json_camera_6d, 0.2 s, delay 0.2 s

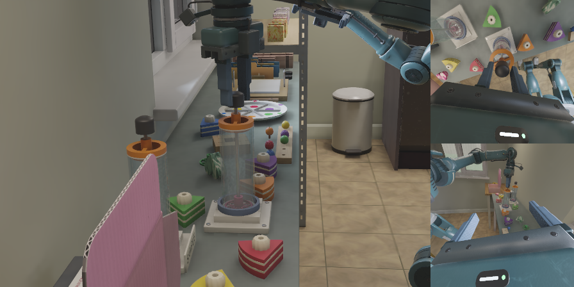R 255 -315 1466, -32 38 -87, -92 -34 19, 110. L 35 -82 1022, 5 94 32, 67 -27 69, 36. Camera 483, -4 -95 -32
{"right": {"position": [0.255, -0.315, 1.466], "rotation": [0.224, -0.861, -0.457, -0.922, -0.340, 0.188], "gripper": 0.110}, "left": {"position": [0.035, -0.082, 1.022], "rotation": [-0.745, -0.181, 0.642, 0.665, -0.273, 0.695], "gripper": 0.036}}

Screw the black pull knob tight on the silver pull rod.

{"right": {"position": [0.255, -0.315, 1.466], "rotation": [0.224, -0.861, -0.457, -0.921, -0.340, 0.188], "gripper": 0.110}, "left": {"position": [0.035, -0.081, 1.021], "rotation": [-0.991, 0.007, 0.131, 0.122, -0.326, 0.937], "gripper": 0.036}}
